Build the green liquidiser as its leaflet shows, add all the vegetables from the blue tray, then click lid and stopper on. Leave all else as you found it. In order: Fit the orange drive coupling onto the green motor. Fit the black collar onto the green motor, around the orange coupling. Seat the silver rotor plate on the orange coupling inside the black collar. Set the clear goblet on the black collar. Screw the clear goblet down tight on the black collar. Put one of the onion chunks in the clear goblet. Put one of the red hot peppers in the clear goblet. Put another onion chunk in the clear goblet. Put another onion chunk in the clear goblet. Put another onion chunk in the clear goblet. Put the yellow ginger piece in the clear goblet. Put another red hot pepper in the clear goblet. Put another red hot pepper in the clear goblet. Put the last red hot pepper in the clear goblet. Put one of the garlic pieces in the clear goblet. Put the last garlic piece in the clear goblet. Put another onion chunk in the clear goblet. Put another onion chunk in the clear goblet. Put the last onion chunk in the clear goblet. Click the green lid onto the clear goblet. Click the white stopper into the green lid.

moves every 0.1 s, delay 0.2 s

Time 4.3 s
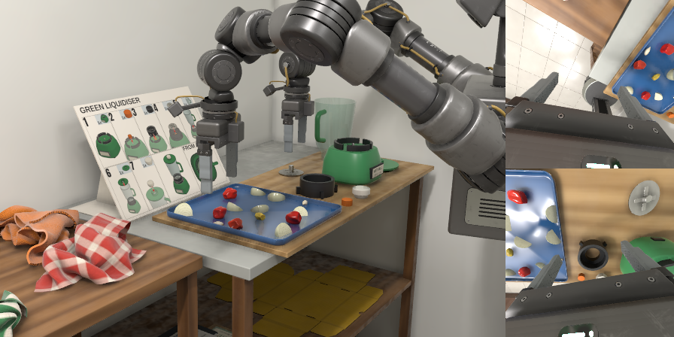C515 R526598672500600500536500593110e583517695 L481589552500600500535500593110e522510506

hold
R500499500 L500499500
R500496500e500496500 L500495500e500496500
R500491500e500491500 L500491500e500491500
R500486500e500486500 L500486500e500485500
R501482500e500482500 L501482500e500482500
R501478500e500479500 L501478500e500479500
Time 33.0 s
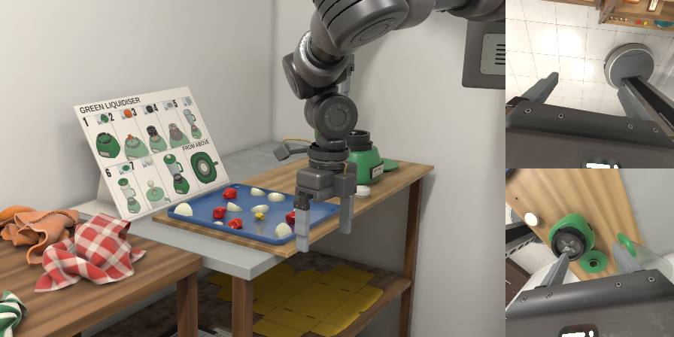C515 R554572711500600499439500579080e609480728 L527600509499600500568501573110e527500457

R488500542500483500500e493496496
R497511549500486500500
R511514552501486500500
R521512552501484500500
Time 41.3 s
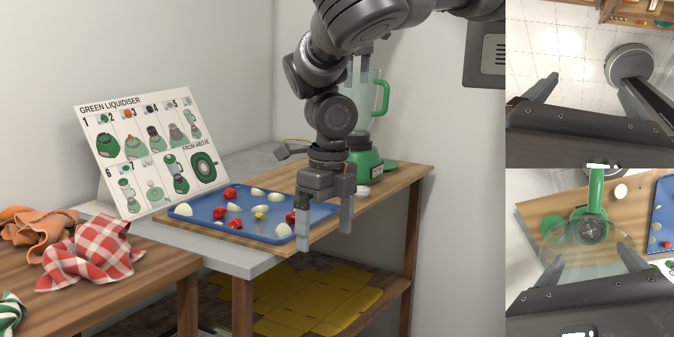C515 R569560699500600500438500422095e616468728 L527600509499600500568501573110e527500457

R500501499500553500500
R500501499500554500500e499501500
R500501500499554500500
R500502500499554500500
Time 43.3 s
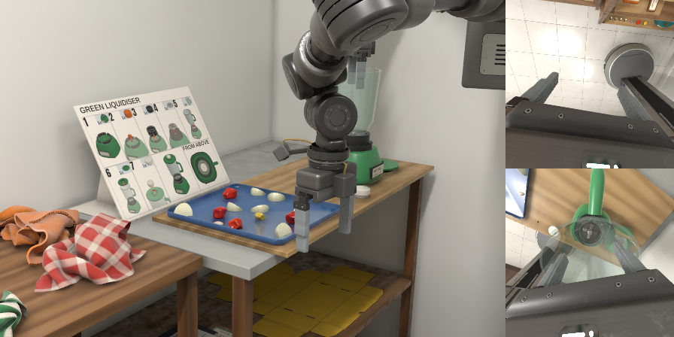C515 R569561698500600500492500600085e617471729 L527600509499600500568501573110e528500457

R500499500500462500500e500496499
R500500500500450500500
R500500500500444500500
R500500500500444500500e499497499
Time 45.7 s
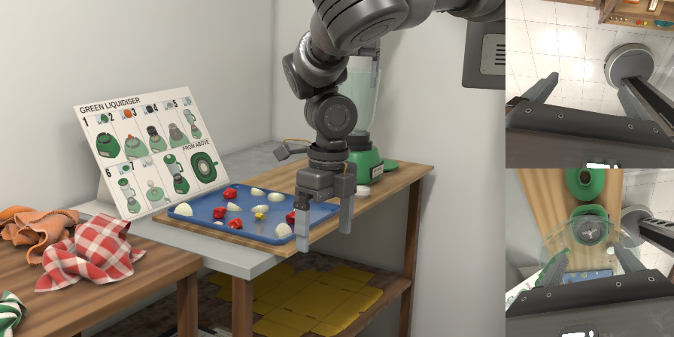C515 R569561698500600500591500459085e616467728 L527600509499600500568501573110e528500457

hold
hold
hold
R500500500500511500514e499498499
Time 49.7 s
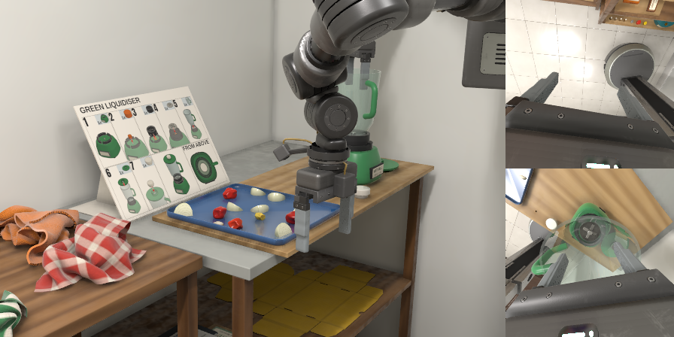C515 R569562698500600500472500596085e617471729 L527600509499600500568501573110e528500457

R500500500500453500500
R500499500500447500500
R500500500500445500500
R500500500500445500500e500495499
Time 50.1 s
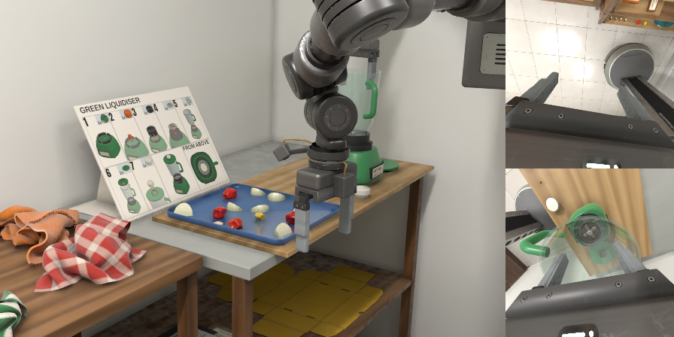C515 R569562698500600500427500568085e617471729 L527600509499600500568501573110e527500457

R500500500500446500500
R500499500500446500500
R501500500501445500500
R501500500501446500500e499498499
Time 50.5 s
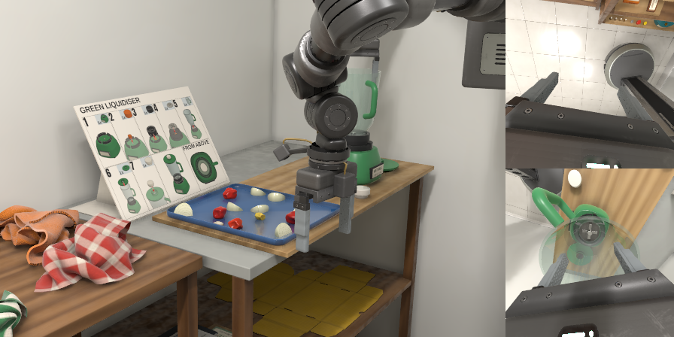C515 R569562698500600500400500498085e616469729 L527600509499600500568501573110e528500457

R500500500500446500500
R500500500500446500500
R500500500500445500500e499498499
R500500500500445500500
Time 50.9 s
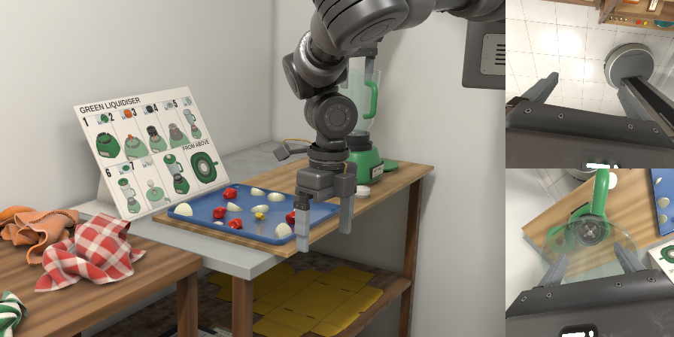C515 R569562698500600500429500430085e616469728 L527600509499600500568501573110e528500457

R500500500500445500500e500495499
R500500500500446500500
R500499500500445500500
R500499500500446500500
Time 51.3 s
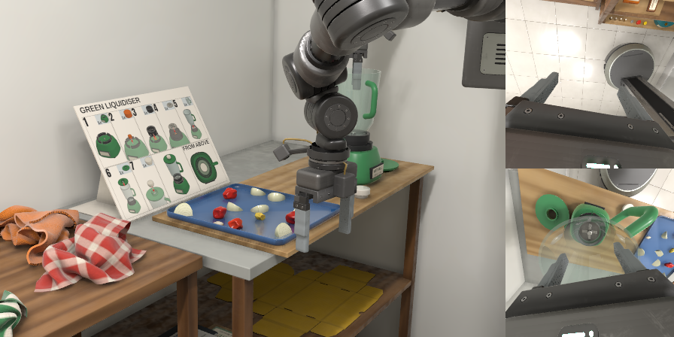C515 R569562698500600500497500400085e616468728 L527600509499600500568501573110e527500457

R500500500500446500500e500497499
R500500500500446500500
R500500500500447500500
R500500499500457500500e499497499
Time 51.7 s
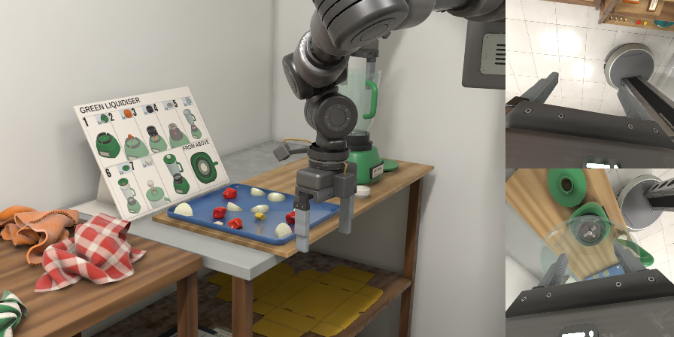C515 R569562699500600500567500426085e616468728 L527600509499600500568501573110e527500457

R500500500500468500508
R500500500500482500500
hold
hold
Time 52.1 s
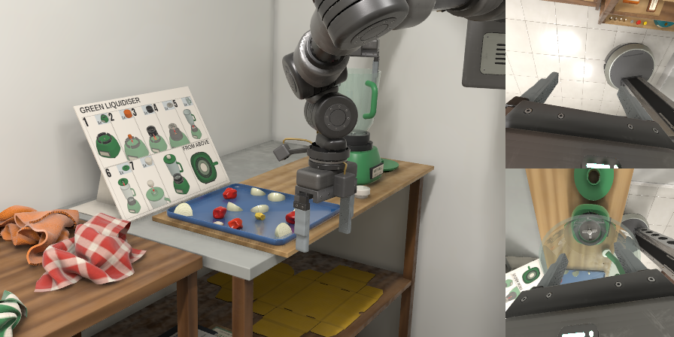C515 R569562698500600500596500472092e616466728 L527600509499600500568501573110e527500457

hold
hold
R501500500500511500513
R501500500500524500500
R500500500500540500500
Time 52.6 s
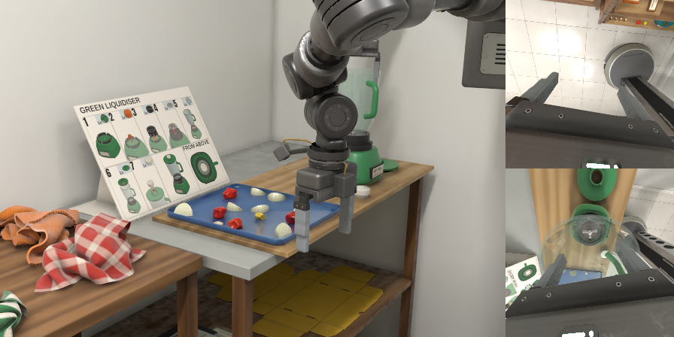C515 R569562698500600500597500474092e616466728 L527600509499600500568501573110e527500457

R500500500500551500500e499501500
R500500500500556500500
R500500499500557500500
R500500499500557500500e499503500
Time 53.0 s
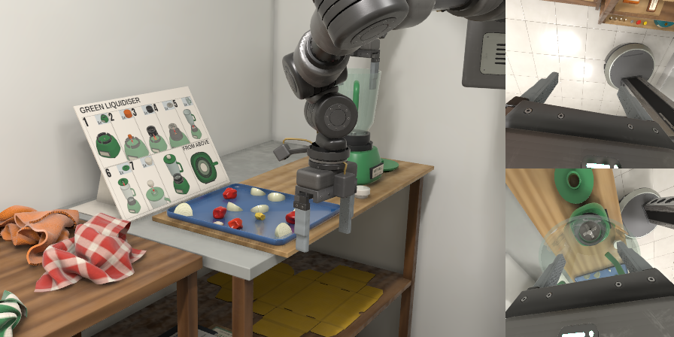C515 R569562699500600500566500424096e616467728 L527600509499600500568501573110e527500457

R500500499499558500500
R500501499499558500500e500501500
R500500499500557500500
R500500499500557500500
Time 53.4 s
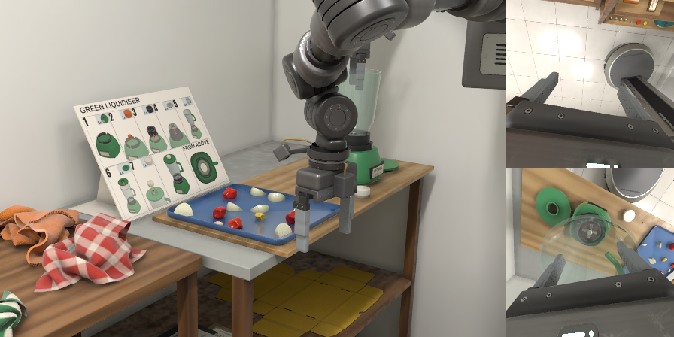C515 R569562699500600500490500400096e616469728 L527600509499600500568501573110e527500457

R500501499499557501500e502503501
R500501499499557501500
R500501499500557500500
R500501499500557500500
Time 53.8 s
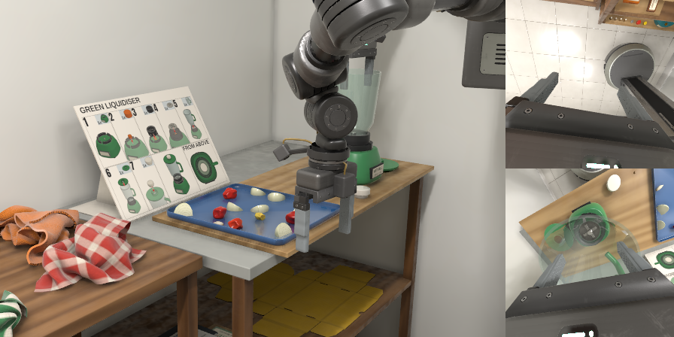C515 R569562699500600500421500438096e616469728 L527600509499600500568501573110e527500457

R500501499500557501500e501503501
R500501500499557501500
R499501500499557501500e501501500
R499501500500558500500
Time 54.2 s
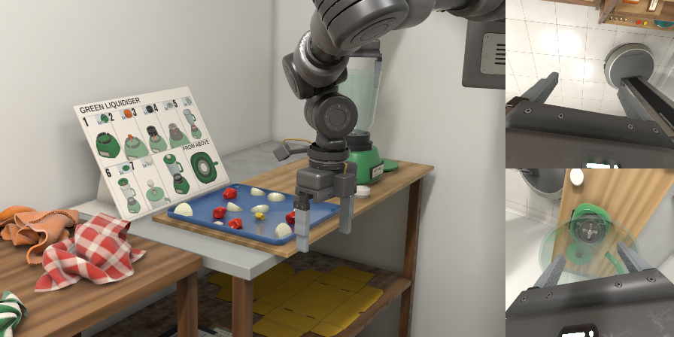C515 R569562698500600501401500514096e616470729 L527600509499600500568501573110e527500457

R499501499500556500500
R499501499500546501500
R500501500500534501500
R499501500500518500500
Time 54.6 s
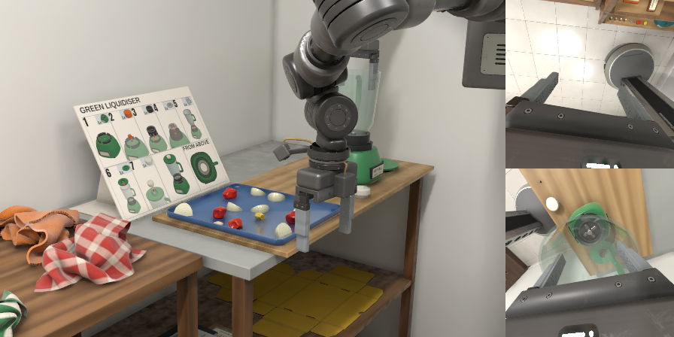C515 R569562698500600500440500580096e616471729 L527600509499600500568501573110e527500457

R499501500500507500500e499497499
hold
hold
hold
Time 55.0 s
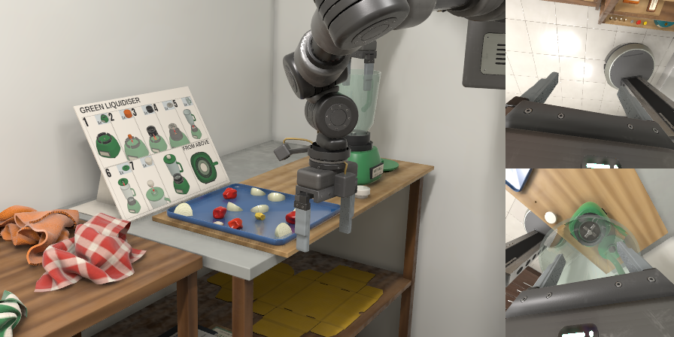C515 R569562699500600500461500592096e616472729 L527600509499600500568501573110e528500457

R499501500500503501500
R499501500500507501500
R499501499500512500500
R499500499500515500500
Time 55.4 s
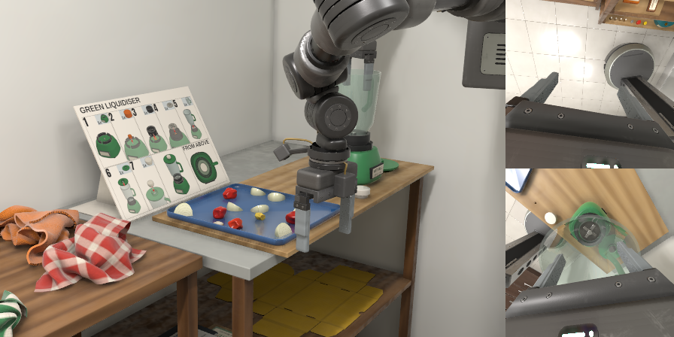C515 R569562699500600500463500593096e616471729 L527600509499600500568501573110e528500457

R499501499500514500500
R499501500500511501500
hold
hold
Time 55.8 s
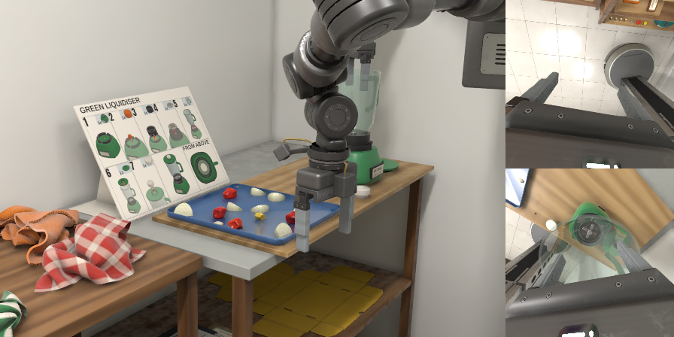C515 R569562698500600500480500598096e616472729 L527600509499600500568501573110e528500457

R498501500500503500500
hold
hold
hold
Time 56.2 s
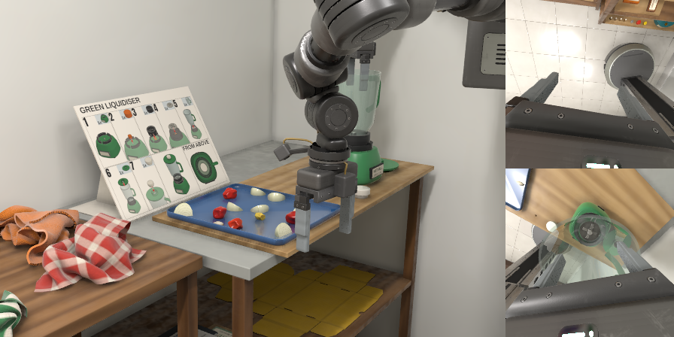C515 R569562698500600500482500598096e616472729 L527600509499600500568501573110e528500457

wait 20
R499501500500501501490
R499501500500500501490
R499501500500500500490
R499498500500501500490
R500487500500501500496
R500475500
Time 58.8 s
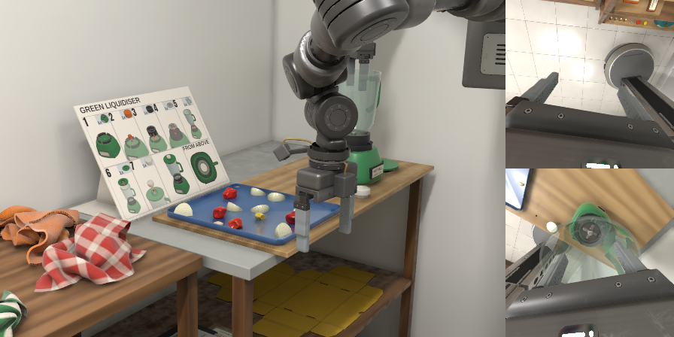C515 R569562698500600500481500598086e616472729 L527600509499600500568501573110e528500457

R500461497500501500500e507471494
R499452493e507461489
R496448485500499500500e503458485
R494450476500496500500e497457479
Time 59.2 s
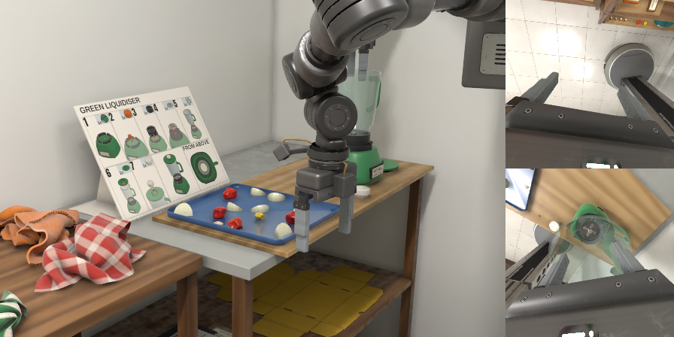C515 R569554698500600500483500598082e618466728 L527600509499600500568501573110e528500457

R491457466500493500500e488459475
R489466459500490499500e481466474
R486480453500486499500e472476474
R485492450500483500500e466484473
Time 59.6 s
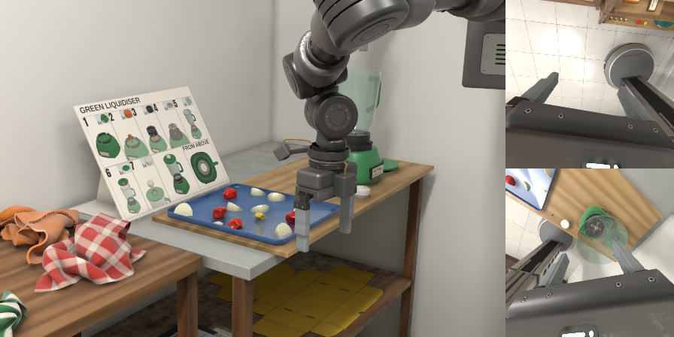C515 R566534689499600500478500598082e618449721 L527600509499600500568501573110e527500457

R484503448500481500500e462490472
R484508448499480500500e460494471
R485510448499480500500
R485509448499481500500
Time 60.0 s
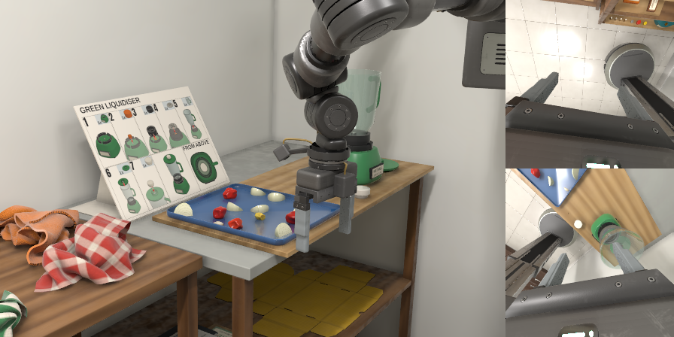C515 R560529670500600501457499590082e605441709 L527600509499600500568501573110e527500457

R485509449500481500500
R485509448500481500500
R487508447499480500500
R489507448499481500500
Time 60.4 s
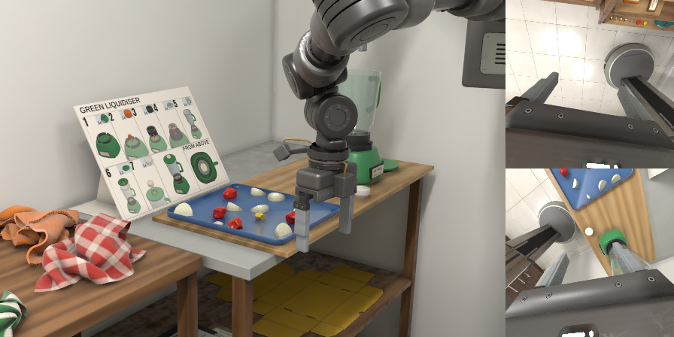C515 R554533649500600501434500575082e588440696 L527600509499600500568501573110e527500457

R496504447499481501500
R503501446500481501500
R511498445500481500500
R516495446500482500500
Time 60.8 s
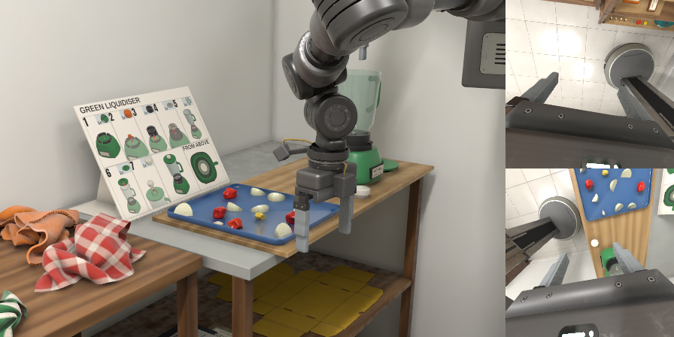C515 R550536627500600500416500555082e575442679 L527600509499600500568501573110e527500457

R518494448499483500500
R518494452499484500500e497491459
R514496463500488500500
R510497474500491500500
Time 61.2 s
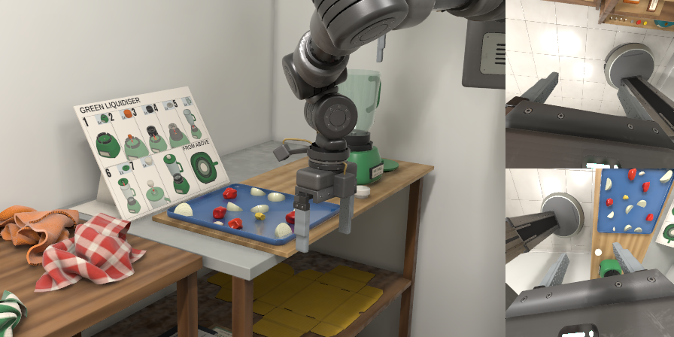C515 R555534605500600500405500532082e569439661 L527600509499600500568501573110e527500457

R505498486
hold
R500500501
hold
